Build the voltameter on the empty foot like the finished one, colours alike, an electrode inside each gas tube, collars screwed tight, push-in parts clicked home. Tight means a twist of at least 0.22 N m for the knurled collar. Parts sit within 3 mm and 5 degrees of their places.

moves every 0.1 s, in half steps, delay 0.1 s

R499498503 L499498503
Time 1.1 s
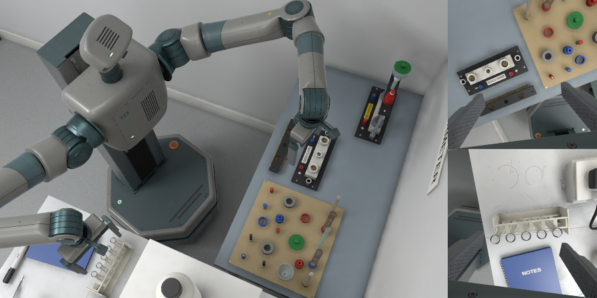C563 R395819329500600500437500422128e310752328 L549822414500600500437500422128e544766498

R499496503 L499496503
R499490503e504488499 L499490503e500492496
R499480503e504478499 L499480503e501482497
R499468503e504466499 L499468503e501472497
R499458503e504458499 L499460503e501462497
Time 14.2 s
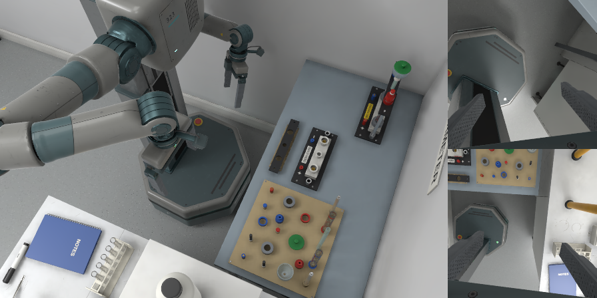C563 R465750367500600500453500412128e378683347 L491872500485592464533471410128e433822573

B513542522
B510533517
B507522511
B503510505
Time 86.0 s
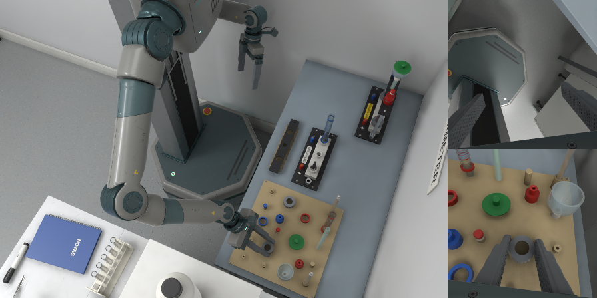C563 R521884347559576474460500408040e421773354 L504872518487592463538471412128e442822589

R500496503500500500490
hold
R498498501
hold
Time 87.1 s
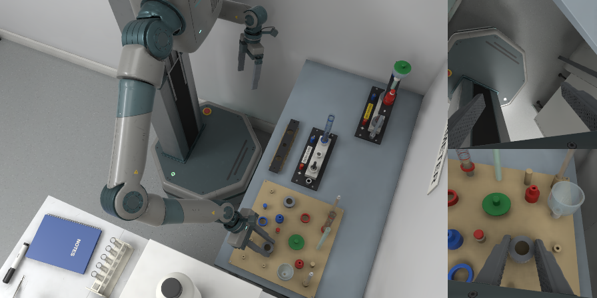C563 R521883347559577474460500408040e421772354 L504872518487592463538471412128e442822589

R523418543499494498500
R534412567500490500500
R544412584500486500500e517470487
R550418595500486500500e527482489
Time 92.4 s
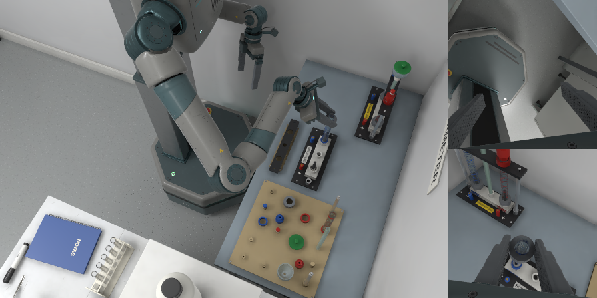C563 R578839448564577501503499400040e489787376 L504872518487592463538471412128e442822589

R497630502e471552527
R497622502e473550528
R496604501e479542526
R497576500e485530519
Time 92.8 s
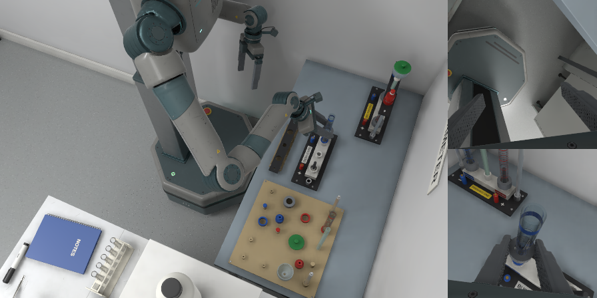C563 R578861448564577501503499400040e484796381 L504872518487592463538471412128e442822589

R498548501e491520514
R498530501e494512509
R497520502e498508507
R497512500
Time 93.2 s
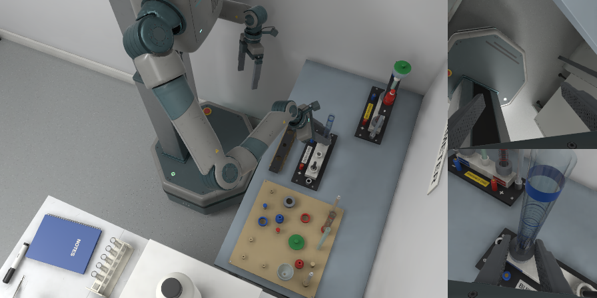C563 R578872448564577501503499400040e482800384 L504872518487592463538471412128e442822589

hold
R498502501500500500500
hold
hold
R497500500500516500500
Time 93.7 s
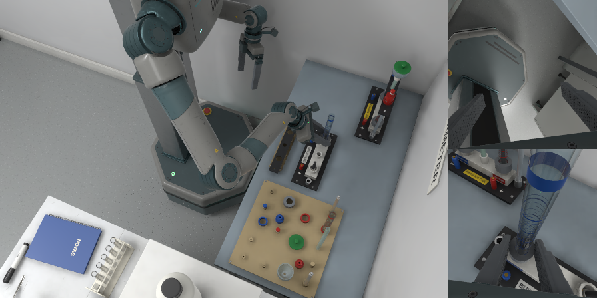C563 R578873448565576501503499400040e482801384 L504872518487592463538471412128e442822589

R499500498498534501500
R498500497498546501500
R498500497500548500500e512540562
R496500498500548500500
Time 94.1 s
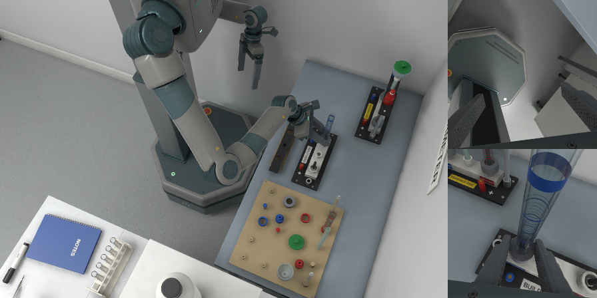C563 R578873448564576489484499401040e482805390 L504872518487592463538471412128e442822589

R496500498500546500500
R497500500500534500500
R497500500500518500510
R498500501500506500509
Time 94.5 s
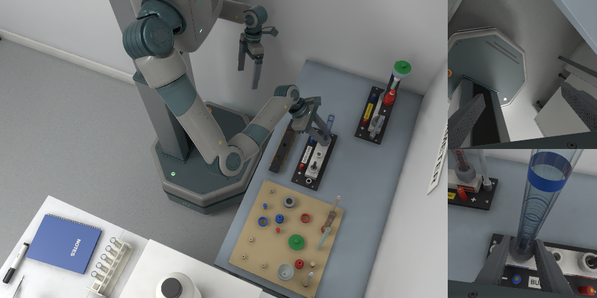C563 R578873447559576474461499408045e484811399 L504872518487592463538471412128e442822589

R497498500
R494500502498500497500
R490506503496500491500
R485514507493500480500
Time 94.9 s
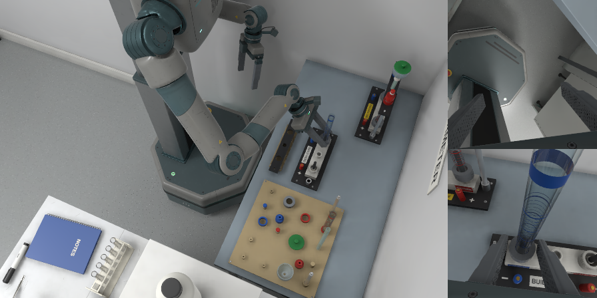C563 R578873447559576473459499409049e484812401 L504872518487592463538471412128e442822589

R479518509489500473500e464526512
R479516509489500473500
R482510506491500479500
R487504500495500486500
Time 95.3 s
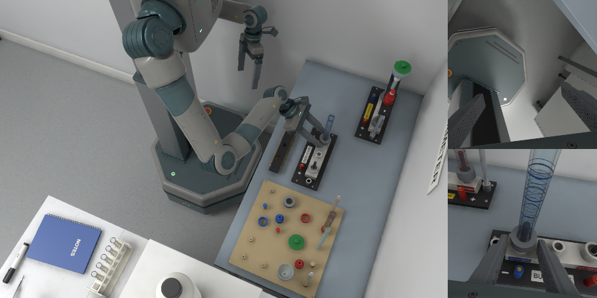C563 R575876449569565469459499409049e479816403 L504872518487592463538471412128e442822589

R493502490
R514500482
R533500477
R551498474e529484495
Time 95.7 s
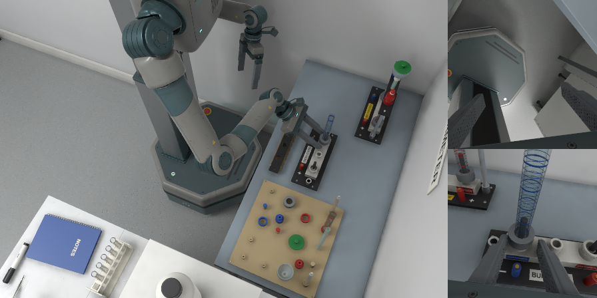C563 R575877447572562468460500409049e476817403 L504872518487592463538471412128e442822589

R555498473e534482499
R547496489
R527496509
R495496526
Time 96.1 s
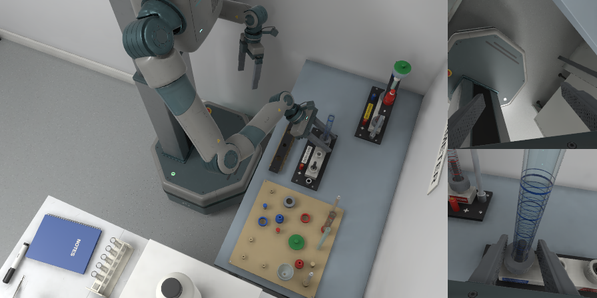C563 R583877444572562468459499409049e481815403 L504872518487592463538471412128e442822589

R466498531
R447498530
R442498529e474512499
R453498514
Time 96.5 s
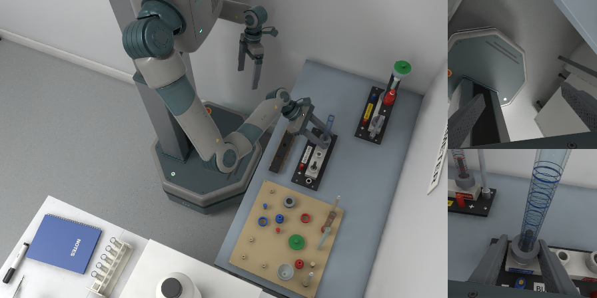C563 R578877448572562467459499409049e480816405 L504872518487592463538471412128e442822589

R471498492
R502498476
R531498471
R549498472
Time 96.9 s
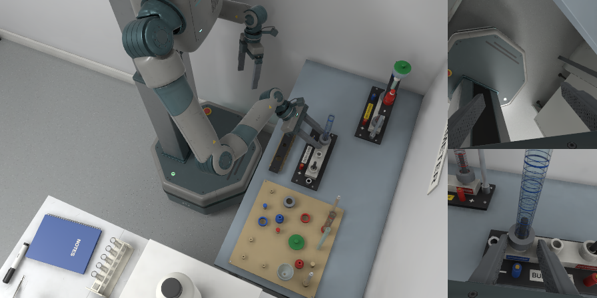C563 R575877447572562468459500409049e477817403 L504872518487592463538471413128e442822589

R555498473e533484497
R544498492
R526498511
R495496526
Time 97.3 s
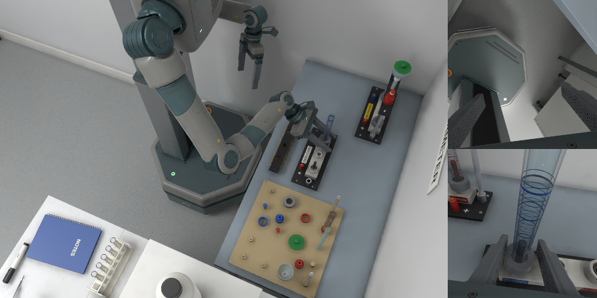C563 R583877444572562468459499409049e481815403 L504872518487592463538471412128e442822589

R467496530
R447498530
R442498529e473512501
R451498512
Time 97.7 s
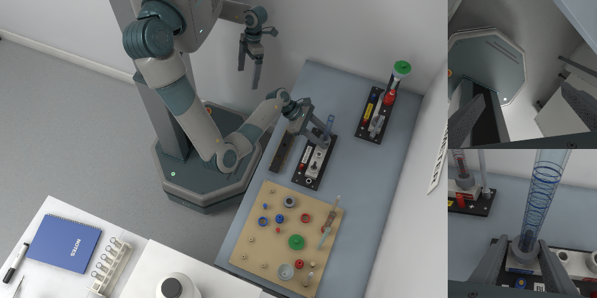C563 R578877448572562467459499409049e480817405 L504872518487592463538471412128e442822589

R471498492
R502498476
R531498471
R551498474
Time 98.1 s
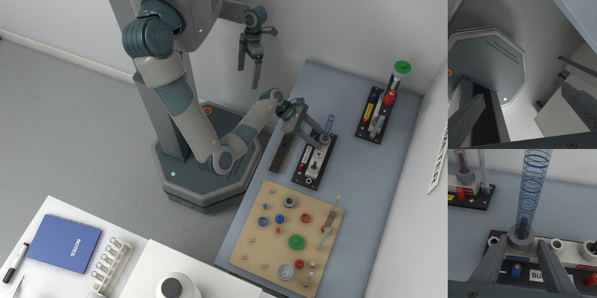C563 R575877447572562468459500409049e477817403 L504872518487592463538471413128e442822589

R555498473e534484499
R544498492
R526498511
R495496526
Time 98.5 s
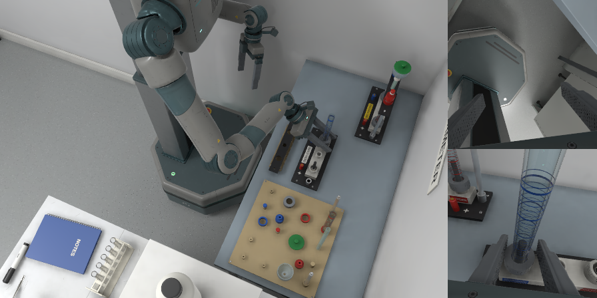C563 R583877444572562468459499409049e482815403 L504872518487592463538471412128e442822589

R466496531
R446496531e475512504
R442496529e474512499
R454496512
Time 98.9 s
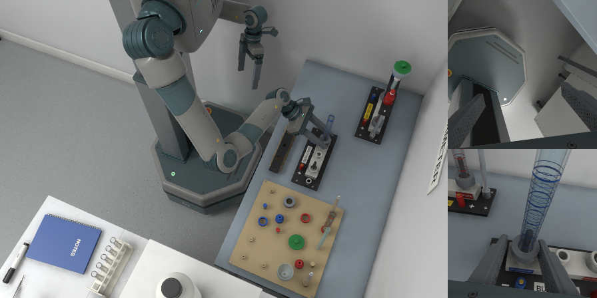C563 R578877448572562467459499409049e480816405 L504872518487592463538471412128e442822589

R471498492
R502498476
R531500471
R549498472
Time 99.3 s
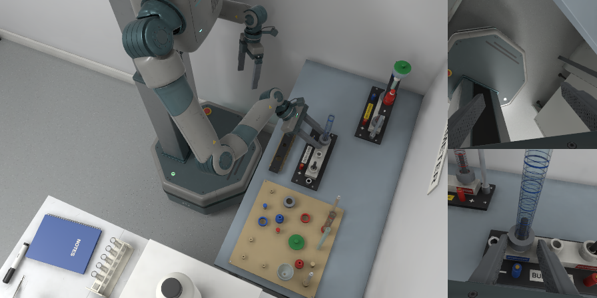C563 R575877447572562468459500409049e477817403 L504872518487592463538471413128e442822589

R555498473e532482499
R544498492e532488509
R526498511
R495498526
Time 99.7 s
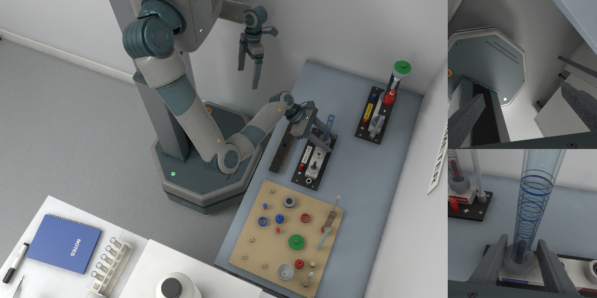C563 R583877444572562468459499409049e482815403 L504872518487592463538471412128e442822589

R466496531
R447496530
R443496531e474512502
R458496524e483508501
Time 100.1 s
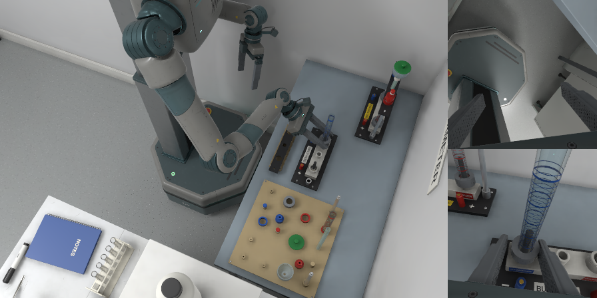C563 R578877448572562467459499409049e480816405 L504872518487592463538471412128e442822589

hold
hold
R498498507
hold
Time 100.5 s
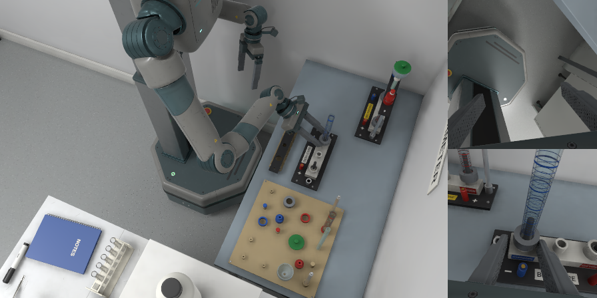C563 R575877450572562467459499409049e478817405 L504872518487592463538471412128e442822589

hold
R494498495
R492498483
R508496474
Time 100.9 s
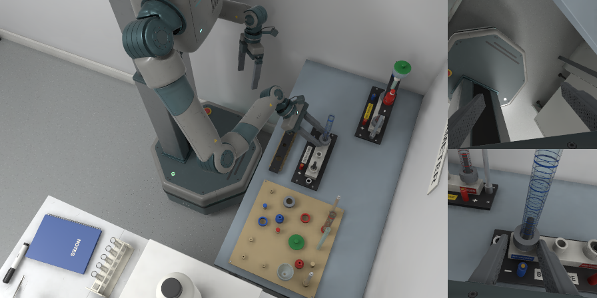C563 R574877450572562467459499409049e478817405 L504872518487592463538471412128e442822589

R530498470
R549498472e528482491
R555498473
R546496490
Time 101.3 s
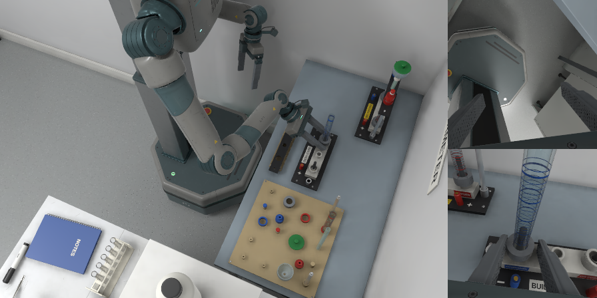C563 R579877445572562468460500408049e479816403 L504872518487592463538471412128e442822589

R527496509
R495496526
R465498530
R447498530e477514503
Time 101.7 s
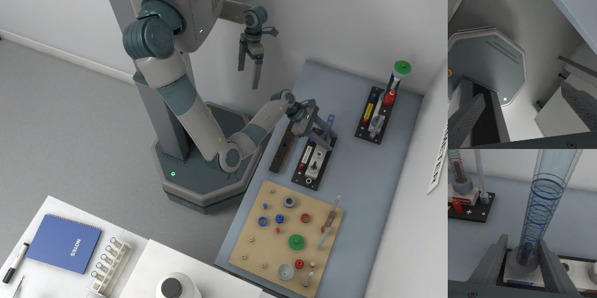C563 R583877446572562467459499409049e483815404 L504872518487592463538471412128e442822589

R442498529e474512499
R454498512
R471498492
R502498476
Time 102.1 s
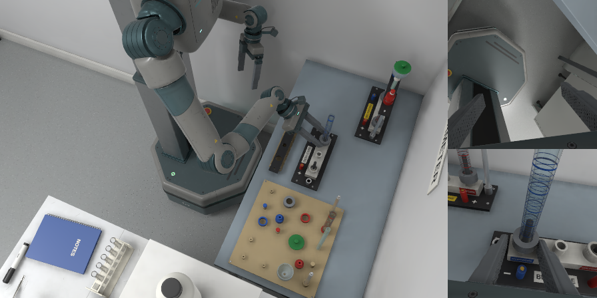C563 R575877449572562468459499409049e478817404 L504872518487592463538471412128e442822589

R529498473
R548498474
R555498473e532484499
R544498492e532488509
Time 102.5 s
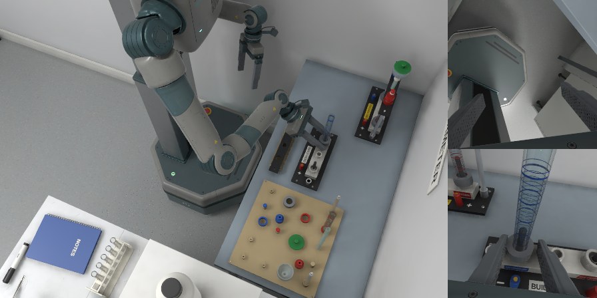C563 R579877445572562468460500408049e479816403 L504872518487592463538471412128e442822589

R527498509
R495498526
R466498531
R446498531
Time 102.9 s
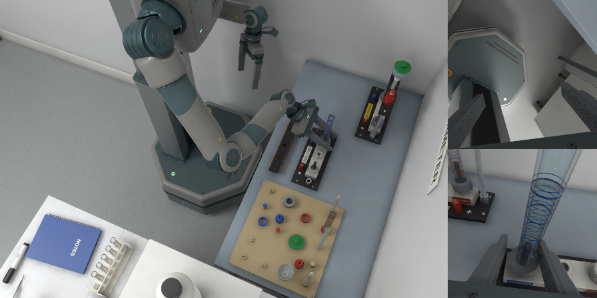C563 R583877446572562467459499409049e483815404 L504872518487592463538471412128e442822589

R443498531e474514502
R460498523
R478498517
hold
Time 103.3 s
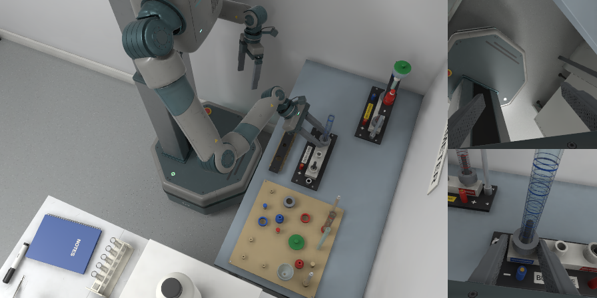C563 R575877449572561467459499409049e479817405 L504872518487592463538471412128e442822589

hold
R498496507
hold
R495496504
R493496498
R500496493
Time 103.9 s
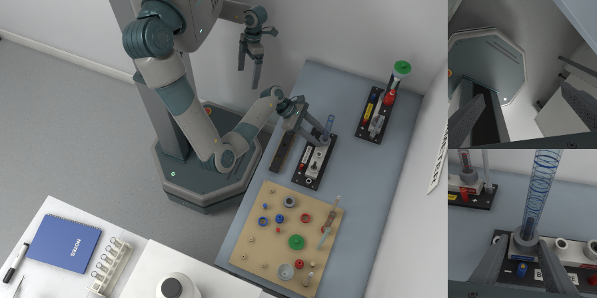C563 R575877450572562467459499409049e478817405 L504872518487592463538471412128e442822589

R513498487
R523498485
R531500484
R526498488
